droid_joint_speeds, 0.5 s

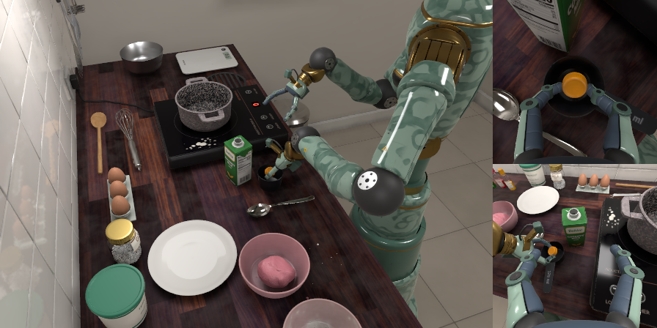R joints 19 -8 -39 111 20 -75 76, 355 153 183, 41 71 -57, 87 -50 0, 76, tips 0 -44 96, 0 44 97. L joints 1 65 -33 123 29 -56 134, 322 241 49, 49 -8 -87, -15 -99 0, 21, tips 0 16 96, 0 -16 96. Torso joints 507. Camera 44 940 773, 33 -65 -68, -89 -45 0

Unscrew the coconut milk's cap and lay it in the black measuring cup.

[0.00, 0.00, 0.00, 0.00, 0.00, 0.00, 0.00, 0.08, 0.000, 0.000, 0.000, 0.000, 0.000, 0.000, 0.01, -0.01, 0.00, -0.01, 0.00, 0.00, -0.01, 0.65, 0.000, 0.025, 0.007, 0.000, -0.034, 0.010, 0.000]
